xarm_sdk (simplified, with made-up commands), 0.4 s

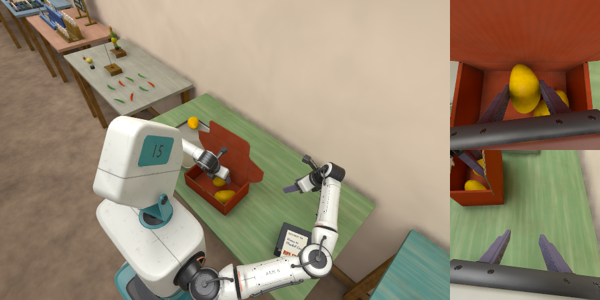R 604 -190 162, 10 49 -86, 98 -19 1, 68. L 472 112 68, 40 8 -91, 19 -98 0, 67. Base. Camera -60 -411 1046, 50 48 -72, 69 -72 0
right.set_servo_cartesian([604.1, -189.9, 161.6, 179.6, -30.2, 79.2])
right.set_gripper_position(453)
left.set_servo_cartesian([471.6, 112.2, 67.6, -179.8, -23.9, 10.7])
left.set_gripper_position(446)
base.move(0.0, 0.0, 0.0)

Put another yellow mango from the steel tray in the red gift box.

right.set_servo_cartesian([603.7, -189.9, 161.4, 179.6, -30.2, 79.2])
left.set_servo_cartesian([470.8, 111.9, 25.6, -179.8, -24.0, 10.6])
left.set_gripper_position(417)
